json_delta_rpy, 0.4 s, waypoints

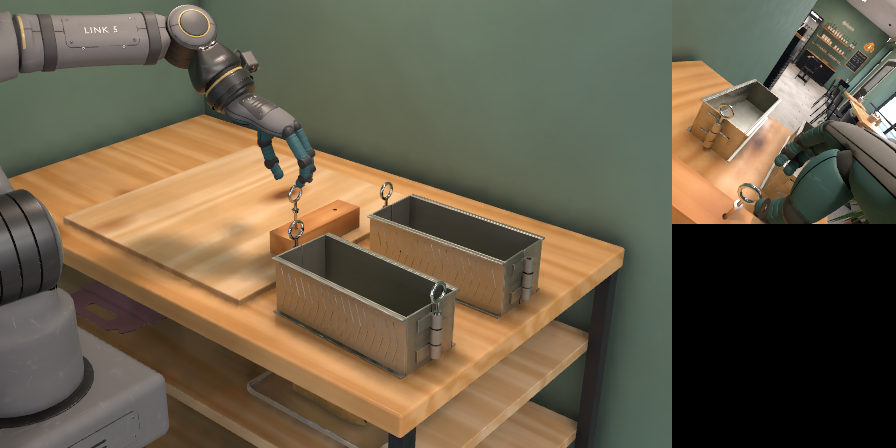R 467 -7 127, 18 -16 -97, -3 -99 15, 36, tips 13 15 104, 18 64 105, 3 64 105. Base. Camera -358 -806 600, 68 59 -43, 66 -75 0

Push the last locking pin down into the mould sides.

{"arm": {"position": {"x": 1.0, "y": 1.1, "z": -6.0}, "rotation": {"roll": 0.2, "pitch": 0.1, "yaw": -0.1}, "grip": 0.41, "thumb": {"thumb_x": 0.1, "thumb_y": 2.6, "thumb_z": 0.0}, "index": {"index_x": 0.0, "index_y": -2.9, "index_z": 0.0}, "middle": {"middle_x": 0.0, "middle_y": -2.5, "middle_z": 0.0}}, "base": {"forward": 0.1, "left": -0.1, "turn_left": 0.0}}
